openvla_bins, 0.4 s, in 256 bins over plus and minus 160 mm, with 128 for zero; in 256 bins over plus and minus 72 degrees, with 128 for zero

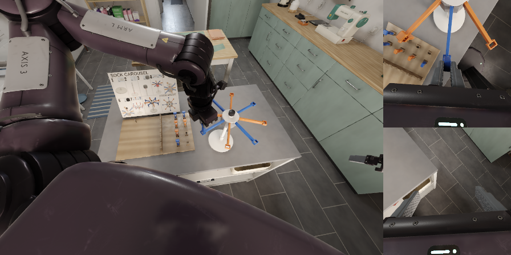R 571 117 383, 40 12 91, 86 29 -42, 110. L 49 -18 514, 15 45 88, 54 71 -46, 13. Base. Head 22 57. Camera 1611, 0 -54 -84

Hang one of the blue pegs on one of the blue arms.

128 128 128 128 128 128 255 128 130 131 128 128 128 0 128 128 128 128 128
